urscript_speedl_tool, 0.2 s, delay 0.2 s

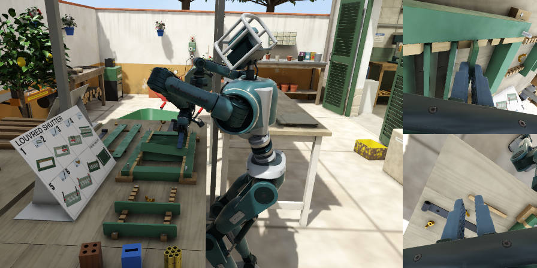R -7 383 1738, 0 100 0, 69 0 -72, 16. L -85 498 1207, -11 76 -64, -1 -65 -76, 7. Base. Camera 569, 1 34 94, 100 -3 0

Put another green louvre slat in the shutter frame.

speedl(in_tool([0.000, 0.000, 0.000, 0.00, 0.00, 0.00]), a=5) # right
rq_move(219) # right
speedl(in_tool([-0.009, -0.002, 0.045, -0.02, 0.22, 0.00]), a=5) # left
rq_move(255) # left
set_base([0.000, 0.000, 0.00])
